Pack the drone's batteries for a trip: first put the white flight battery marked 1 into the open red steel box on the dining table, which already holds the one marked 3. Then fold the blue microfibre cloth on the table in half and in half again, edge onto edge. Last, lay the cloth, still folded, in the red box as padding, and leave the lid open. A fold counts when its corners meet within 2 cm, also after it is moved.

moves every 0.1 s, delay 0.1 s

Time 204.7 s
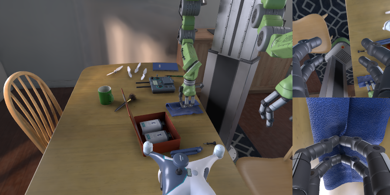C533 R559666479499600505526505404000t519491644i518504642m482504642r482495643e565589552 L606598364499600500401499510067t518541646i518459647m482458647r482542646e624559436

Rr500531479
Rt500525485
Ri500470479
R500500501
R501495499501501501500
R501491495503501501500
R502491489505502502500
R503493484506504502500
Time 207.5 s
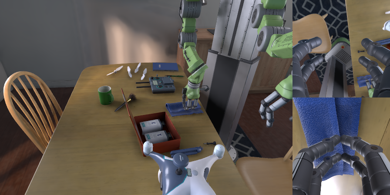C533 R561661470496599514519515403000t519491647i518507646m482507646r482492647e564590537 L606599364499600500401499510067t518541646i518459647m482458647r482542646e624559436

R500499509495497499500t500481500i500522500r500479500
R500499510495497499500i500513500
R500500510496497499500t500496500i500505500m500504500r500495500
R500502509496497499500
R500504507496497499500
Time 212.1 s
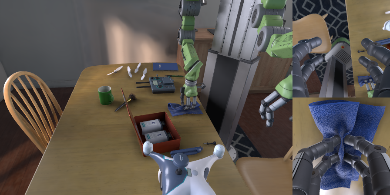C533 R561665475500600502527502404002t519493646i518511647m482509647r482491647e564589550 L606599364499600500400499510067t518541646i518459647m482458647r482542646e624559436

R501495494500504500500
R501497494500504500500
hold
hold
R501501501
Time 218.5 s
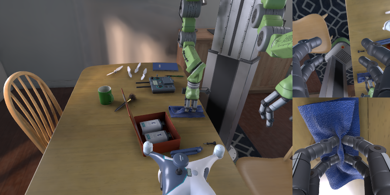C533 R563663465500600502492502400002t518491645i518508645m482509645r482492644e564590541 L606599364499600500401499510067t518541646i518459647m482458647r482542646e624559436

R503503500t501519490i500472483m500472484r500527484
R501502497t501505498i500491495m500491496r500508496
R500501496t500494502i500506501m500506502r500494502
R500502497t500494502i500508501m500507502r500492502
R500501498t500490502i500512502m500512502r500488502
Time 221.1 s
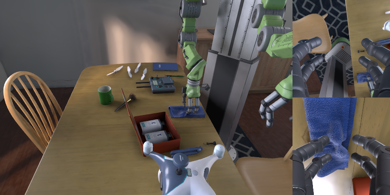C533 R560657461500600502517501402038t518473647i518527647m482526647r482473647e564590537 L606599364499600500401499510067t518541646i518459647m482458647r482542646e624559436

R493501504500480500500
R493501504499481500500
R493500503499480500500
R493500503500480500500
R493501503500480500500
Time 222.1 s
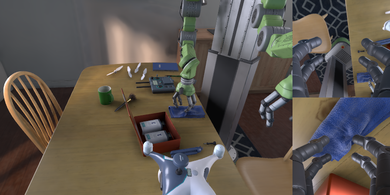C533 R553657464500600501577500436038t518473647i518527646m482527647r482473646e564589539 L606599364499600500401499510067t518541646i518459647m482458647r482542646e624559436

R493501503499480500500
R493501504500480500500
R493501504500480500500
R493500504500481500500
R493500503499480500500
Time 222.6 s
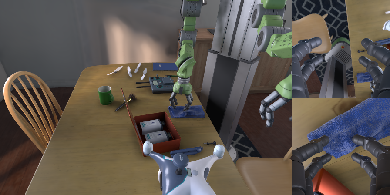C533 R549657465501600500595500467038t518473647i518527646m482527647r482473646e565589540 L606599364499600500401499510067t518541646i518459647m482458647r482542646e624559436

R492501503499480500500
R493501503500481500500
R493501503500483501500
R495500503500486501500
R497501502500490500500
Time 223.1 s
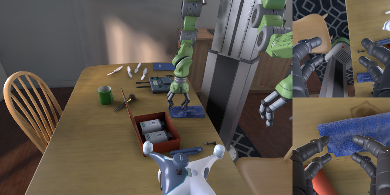C533 R545656466500600500600500500038t518473647i518527646m482527647r482473646e565589541 L606598364499600500400499510067t518541646i518459647m482458647r482542646e624559436

R499501501
hold
R500501501
hold
R500502501
R501507501500499500500
R501514501
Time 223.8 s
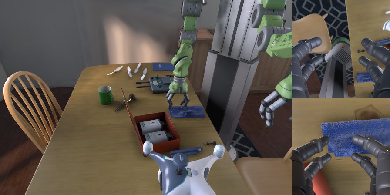C533 R545656467500600500600500506038t518473647i518527646m482527647r482473646e565589541 L606598364499600500401499510067t518541646i518459647m482458647r482542646e624559436

R501518502499499501500
R501518502499499501500
R501515501
R501512501500499500500
R501509501
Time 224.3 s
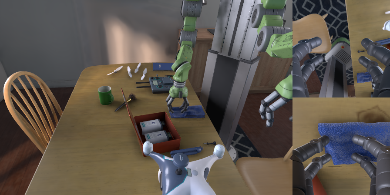C533 R545664467500600500600500508038t518473647i518527646m482527647r482473646e565589540 L606598364499600500400499510067t518541646i518459647m482458647r482542646e624559436

R501508501
hold
R500503501
hold
Rm500501500
hold
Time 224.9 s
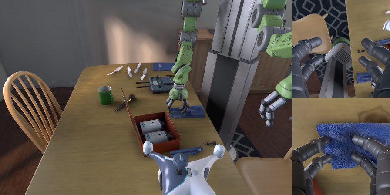C533 R545666467500600500600500508038t518473647i518527646m482527646r482473646e565590540 L606598364499600500401499510067t518541646i518459647m482458647r482542646e624559436

R500503501i500500501
R501504501t500503500i500498501m500498500r500502501
Rt500505500i500495500m500495500r500504500
Ri500495500r500505500
R500504501t500505500i500495500m500495500r500505500
Rt500505500i500495500m500495500r500505500
Rt500505500i500495500m500495500r500505500
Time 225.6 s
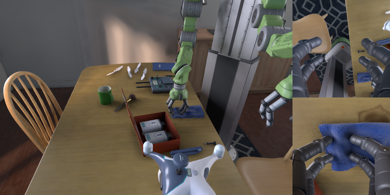C533 R545666467500600500600500508028t518478647i518522647m482522646r482478647e565590540 L606598365499600500400499510067t518541646i518459647m482458647r482542646e624559436

Rt500505500i500495500m500495500r500505500
Rt500505500i500495500m500495500r500505500
Rt500505500i500495500m500495500r500505500
Rt500505500i500495500m500495500r500505500
Rt500505500i500495500m500495500r500505500
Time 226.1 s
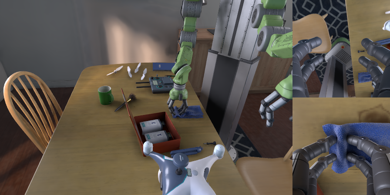C533 R545666466500600500600500508015t518485647i518516647m482516647r482484646e565590540 L606598364499600500400499510067t518541646i518459647m482458647r482542646e624559436

Rt500505500i500495500m500495500r500505500
Rt500505500i500495500m500495500r500505500
Rt500506500i500494500m500495500r500505500
Rt500506499i500493499m500494499r500506499
Rt500501499i500498499m500493499r500507499
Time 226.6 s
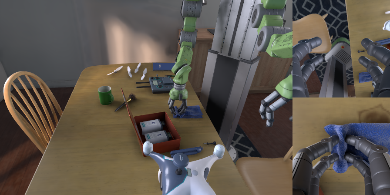C533 R545666466500600500600500508008t518490648i518514648m482513648r482488647e565590540 L606598365499600500400499510067t518541646i518459647m482458647r482542646e624559436

Rm500497499r500507499
Rt500509496i500488495m500489495r500511495
Rt500520491i500472487m500474486r500526486
Rt500529483i500460475m500461474r500538474
Rt500530481i500457471m500459471r500540471
Ri500458471
R501503502m500460472
R502498503500500501500
R504492503500500502500
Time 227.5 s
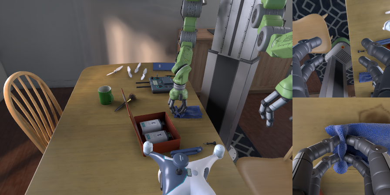C533 R545666466500600500600500508003t518493646i518512647m482510646r482491646e565590540 L606598364499600500400499510067t518541646i518459647m482458647r482542646e624559436

R506486502499500503500
R507482502499500504500
R506483502500500503500
R505487502500500502500
hold
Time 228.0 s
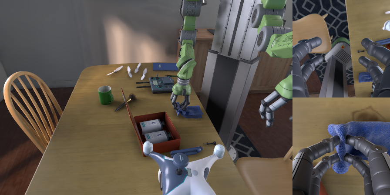C533 R548659467494600499599506508003t518493646i518512646m482510646r482491646e565589543 L606598365499600500400499510067t518541646i518459647m482458647r482542646e624559436

R501499501500500501500
hold
hold
R500501500500500498500 L495505508t500497500i500503500m500503500r500497500
R500501500501500496500 L490511516500499501500t500492500i500508500m500508500r500492500e500502513
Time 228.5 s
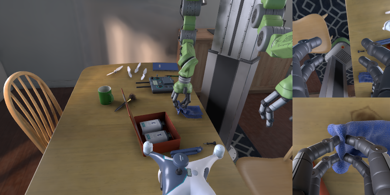C533 R548657467493600499599507508003t518493646i518512646m482510646r482491646e565589544 L606598364499600500401499510067t518541646i518459647m482458647r482542646e624559436

R499500501501500492500 L482518526500498501500t500488500i500512500m500512500r500488500e501507521
R498501501501500489500 L477523533500497501500t500488500i500512500m500512500r500488500e501511526
R498501501501500486500 L472527537500497501500t500489500i500512500m500512500r500488500
R497501500501500484500 L469527537500497501500t500496500i500506499m500507499r500494499
R497501500502500483500 L467526536500497502500t500487496i500520493m500521493r500480494
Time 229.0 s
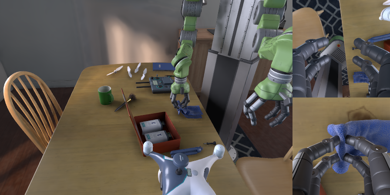C533 R548657467508600501599492508003t518493646i518512647m482510646r482491646e565589540 L596607377498600500400498506039t518527646i518472647m482472647r482528646e625565447

R498502500502500483500 L465526535500497502500t500498500i500502500m500503500r500497500
R499502500501500485500 L464525534500497502500t500493499i500510498m500510498r500490498
R499502500501500487500 L462523533500497502500t500504502i500493503m500493503r500507503
R499501500501500491500 L463522534i500495502r500505502
R499501501500500494500 L466522536501498502500
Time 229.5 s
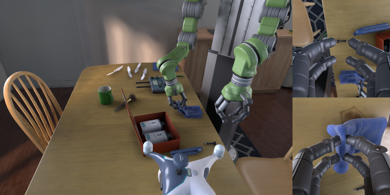C533 R548657467535593503593465508003t518493646i518512647m482510646r482492646e562589532 L578620395496600499400496501019t518519645i518484645m482484645r482517645e626573456

R500501501500500497500r500538473 L475523541500497502500
L484523546500497502500
L496523550500498502500
L505521551501498502500
L512520551
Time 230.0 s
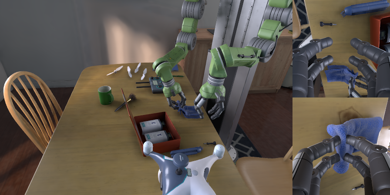C533 R547657467541591503591459507003t518494646i518512647m482511646r482492646e561589530 L567631416494600499400494497029t518523646i518478647m482478647r482522647e632579463

L515520549500499501500
L516520549500499501500
L516519549501498501500
L516519550
L517520550501499501500
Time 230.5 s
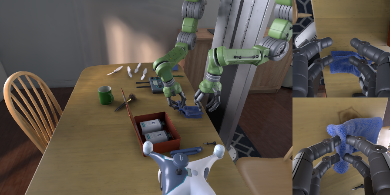C533 R547657467540591503591459507003t518493646i518512647m482511646r482492646e561589530 L574641441493600499400493495029t518523646i518477647m482478647r482522647e650579469

L517520550500499501500
L515520548501498501500
L508523539
L501526529
L494525516
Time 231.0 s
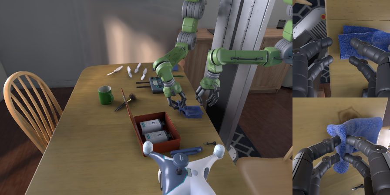C533 R548657467540591503591460507003t518493646i518512647m482511646r482492646e561589530 L581651465492600499401491492029t518523646i518477647m482478647r482523647e662579459

L491520506
L493512501
hold
hold
hold
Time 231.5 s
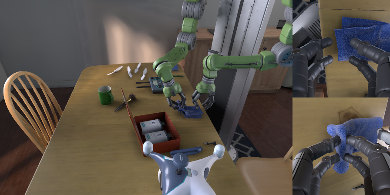C533 R547657467540591503591459507003t518493646i518512647m482511646r482492646e561589530 L578659469492600499401492492029t518523646i518477647m482478647r482523647e658581457

hold
hold
hold
R501501499
hold
hold
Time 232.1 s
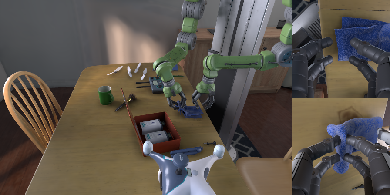C533 R548657467540591503591459507003t518493646i518512647m482511646r482492646e561589530 L578658469492600500401492492029t518523646i518477647m482478647r482523647e658581457

hold
R498502501500500503500
R495502500499500506500
R493502500499500510500
R491502501499500514500
R490502500498500517500
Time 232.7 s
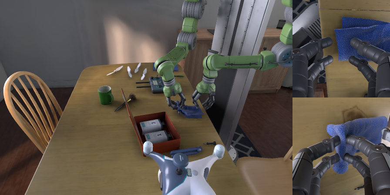C533 R546657467533594503594467508003t518493646i518512647m482510646r482492646e562589532 L578658469492600500401492492029t518523646i518477647m482478647r482523647e658581457

R489503500498500518500
R491506500498500517500
R494509500499500515500
R499511500499500511500
R504511501499500507500
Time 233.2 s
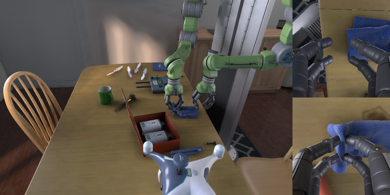C533 R540659467505600500600495508003t518493646i518512646m482510646r482491646e565589537 L578658469492600500401492492029t518523646i518477647m482478647r482523647e658581457

R507511502
R507511501m500461473
R504511501500500499500
R502510501500500498500
R501506500
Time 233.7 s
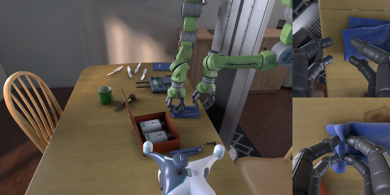C533 R542665467499600500600501508003t518493646i518512646m482510646r482491646e565590539 L578658469492600500401492492029t518523646i518477647m482478647r482523647e658581457

hold
R500502500
hold
Ri500459473m500461474 L500502500499499500500t500503500i500497500m500497500r500503500
R499502500t501521488i500467481m500469482r500530482 L497504499499496500500
R497502499500500501500t501507496i500485494m500487495r500512494 L495507499500494500500i500497500m500497500r500503500
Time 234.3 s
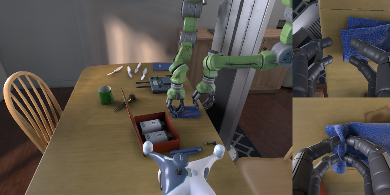C533 R542666467500600500600500508003t518493646i518512646m482510646r482491646e565590539 L578659469492600499401491492030t518523646i518477647m482477647r482523647e658581457

R496502499t500492500i500503499m500505500r500494500 L492509498500491501500
R496502500t500495500i500501500m500503501r500497500 L492510498500490501500
R496502500t500490500i500507500m500509500r500491500 L493510499500492500500
R496501500t500494501i500505501m500506501r500494501 L495509500500495500500
R496501500t501489500i500511500m500511500r500488500 L498509500500497500500
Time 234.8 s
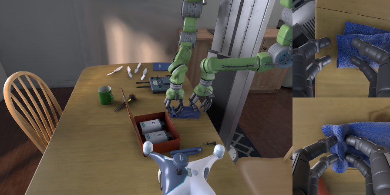C533 R540666466500600500600500508013t518485646i518514646m482514646r482486646e565590538 L575662468491600498403491478035t518525646i518474647m482474647r482526647e654583458

R497502500t501493500i500507500m500508500r500492500 L500509500
R497502500t500490500i500511500m500511500r500489500 L500509500
R497501500t500493500i500509500m500509500r500492500 L500508500
R496501500t500491500i500511500m500510500r500490500 L500505500
R496502500t500492500i500510500m500510500
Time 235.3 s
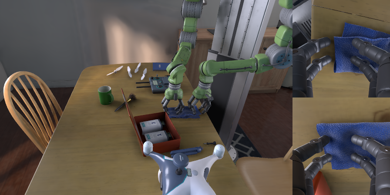C533 R539666466500600500600500508038t519472646i518527646m482527646r482473646e565590537 L574666468491600498404491475035t518525646i518474647m482474647r482526647e653584458

R497502500t500493500i500509500m500508500r500499500
R497500500t499500500i500502500m500502500r500503500
R497494500t500513498i500483497m500483497r500517497 Lt500501501
R497488500t500525494i500466490m500466490r500530490
R493483502t500531489i500457482m500457482r500539482
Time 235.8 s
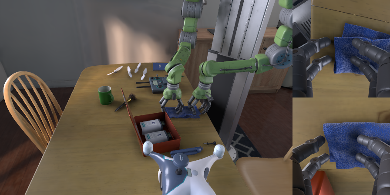C533 R537665466500600500600500508048t518468646i518532646m482532646r482472646e565590537 L574667468491600498404491475035t518526646i518474647m482474647r482526647e653584458

R487483505t500493502i500510503m500510503r500488503 Lt500501500r500501500
R480484506t500482506i500525509
R476488509t500479506i500530509
R478491508t500492501i500512502
R484495506t500499500i500503500
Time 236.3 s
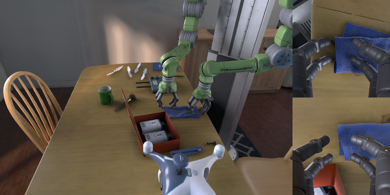C533 R529656469500600499600500508041t518471647i518528647m482526646r482474646e565589537 L574667468491600498404491475036t518526647i518474647m482474647r482526646e653584458

R492498503i500498499
hold
Ri500499500
R501501500
hold
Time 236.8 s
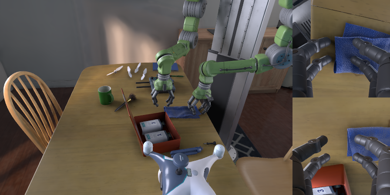C533 R525655470500600500600500508045t518470647i518530646m482530646r482470646e565589536 L574667468491600498404491475036t518526647i518474647m482474647r482526646e653584458

hold
L500502501t500500499
hold
L500502500
L500502500
Lt500500501
hold
L500501500500500499500
L500501500501500497500r500501501
L499501500501500496500t500495500i500505500m500505500r500496500
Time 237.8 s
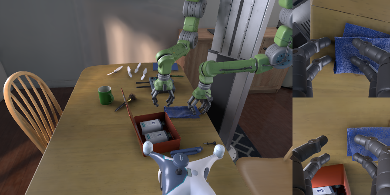C533 R525655470500600500600500508044t518470647i518530647m482530646r482470646e565589536 L574667468492600498403491475036t518526647i518474647m482474647r482526646e652584458

L497501500501500496500r500495500
L497501500501500496500t500495500i500505500m500505500r500495500
L497501499501500496500t500495500i500505500m500505500r500495500
L497501499501500496500t500495500i500505500m500505500r500495500
L496501499501500496500t500495500i500505500m500505500r500495500
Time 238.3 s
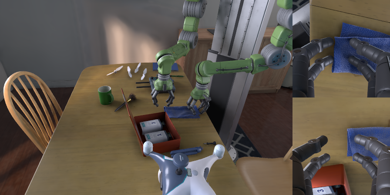C533 R525655470500600500600500508044t518470647i518530647m482530646r482470646e565589536 L573666468498600500403498475025t518521647i518479647m482480647r482521647e648585460

L497501500501500496500t500495500i500505500m500505500r500495500
L497501500500500497500t500495500i500505500m500505500r500495500
L497501500500500497500t500495500i500505500m500505500r500495500
L497502499t500495500i500506500m500505500r500495500
L497502499501500499500t500495500i500506500m500505500r500495500
